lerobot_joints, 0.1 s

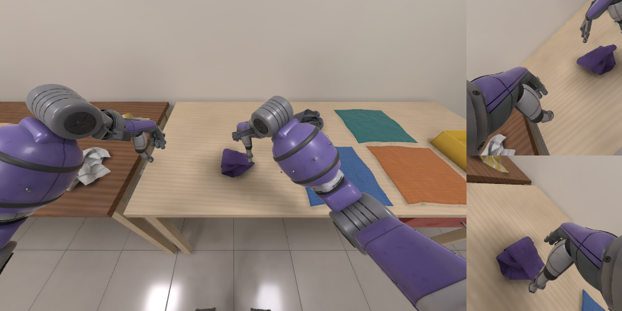R joints 69 17 -39 104 25 -89 27, 560 -37 899, 0 0 -100, 95 30 0, 96, tips 15 -11 123, 21 103 125, 4 106 125, -13 106 122. L joints 56 49 -16 123 49 -90 24, 493 234 953, 0 0 -100, -97 23 0, 40, tips 15 -19 124, 21 -74 126, 4 -74 126, -13 -75 122. Torso joints 412. Base. Head 0 48. Camera 172 1 1290, 67 0 -74, 0 -100 0
{"right_j1.pos": 68.7, "right_j2.pos": 17.3, "right_j3.pos": -39.0, "right_j4.pos": 103.6, "right_j5.pos": 24.8, "right_j6.pos": -89.2, "right_j7.pos": 27.3, "right_grip.pos": 100, "right_thumb_x.pos": 14.7, "right_thumb_y.pos": -11.0, "right_thumb_z.pos": 123.2, "right_index_x.pos": 21.1, "right_index_y.pos": 102.7, "right_index_z.pos": 125.2, "right_middle_x.pos": 3.9, "right_middle_y.pos": 105.7, "right_middle_z.pos": 125.4, "right_ring_x.pos": -13.0, "right_ring_y.pos": 106.1, "right_ring_z.pos": 121.7, "left_j1.pos": 56.2, "left_j2.pos": 48.6, "left_j3.pos": -16.4, "left_j4.pos": 123.3, "left_j5.pos": 49.4, "left_j6.pos": -90.0, "left_j7.pos": 24.4, "left_grip.pos": 41, "left_thumb_x.pos": 14.7, "left_thumb_y.pos": -19.4, "left_thumb_z.pos": 124.1, "left_index_x.pos": 21.1, "left_index_y.pos": -73.9, "left_index_z.pos": 125.6, "left_middle_x.pos": 3.7, "left_middle_y.pos": -74.0, "left_middle_z.pos": 125.5, "left_ring_x.pos": -12.9, "left_ring_y.pos": -74.6, "left_ring_z.pos": 121.5, "t1.pos": 411.7, "forward.pos": 0.0, "left.pos": 0.0, "turn_left.pos": 0.0, "pan.pos": 0.1, "tilt.pos": 48.0}

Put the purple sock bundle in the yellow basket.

{"right_j1.pos": 67.1, "right_j2.pos": 15.7, "right_j3.pos": -40.9, "right_j4.pos": 100.5, "right_j5.pos": 21.9, "right_j6.pos": -85.7, "right_j7.pos": 27.8, "right_grip.pos": 100, "right_thumb_x.pos": 14.7, "right_thumb_y.pos": -11.8, "right_thumb_z.pos": 122.6, "right_index_x.pos": 21.1, "right_index_y.pos": 105.0, "right_index_z.pos": 124.5, "right_middle_x.pos": 3.9, "right_middle_y.pos": 106.6, "right_middle_z.pos": 125.3, "right_ring_x.pos": -12.9, "right_ring_y.pos": 105.9, "right_ring_z.pos": 121.8, "left_j1.pos": 54.0, "left_j2.pos": 49.4, "left_j3.pos": -15.1, "left_j4.pos": 126.3, "left_j5.pos": 45.4, "left_j6.pos": -92.4, "left_j7.pos": 31.7, "left_grip.pos": 41, "left_thumb_x.pos": 14.8, "left_thumb_y.pos": -19.4, "left_thumb_z.pos": 124.2, "left_index_x.pos": 21.0, "left_index_y.pos": -73.5, "left_index_z.pos": 125.5, "left_middle_x.pos": 3.7, "left_middle_y.pos": -73.6, "left_middle_z.pos": 125.5, "left_ring_x.pos": -12.8, "left_ring_y.pos": -74.7, "left_ring_z.pos": 121.5, "t1.pos": 411.7, "forward.pos": 0.1, "left.pos": 0.0, "turn_left.pos": 0.0, "pan.pos": 0.1, "tilt.pos": 48.0}
